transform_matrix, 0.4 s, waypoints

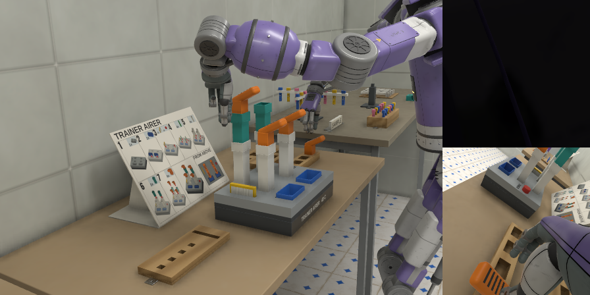R 342 -370 135, 0 1 -100, 34 94 1, 45, tips 15 17 124, 24 77 126, 7 77 126, -10 40 66. L 531 366 333, 0 0 -100, -19 98 0, 20, tips 15 -29 124, 23 -64 126, 6 -64 125, -10 -40 66. Base. Camera 299 1413 563, 22 -94 -27, -98 -22 -4
right matrix: -0.939 0.344 0.000 0.342 0.344 0.939 0.005 -0.370 0.002 0.005 -1.000 0.135; gripper: 0.045; thumb: 0.015 0.017 0.124; index: 0.024 0.077 0.126; middle: 0.007 0.077 0.126; ring: -0.010 0.040 0.066
left matrix: -0.982 -0.188 0.001 0.531 -0.188 0.982 -0.002 0.366 -0.001 -0.002 -1.000 0.333; gripper: 0.020; thumb: 0.015 -0.029 0.124; index: 0.023 -0.064 0.126; middle: 0.006 -0.064 0.125; ring: -0.010 -0.040 0.066
base: 0.000 0.000 0.000

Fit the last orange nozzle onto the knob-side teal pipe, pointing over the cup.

right matrix: -0.940 0.341 0.001 0.340 0.341 0.940 0.000 -0.378 -0.001 0.000 -1.000 0.080; ring: -0.010 0.040 0.065
left matrix: -0.982 -0.187 0.001 0.531 -0.187 0.982 -0.002 0.366 -0.001 -0.002 -1.000 0.332; middle: 0.006 -0.065 0.126
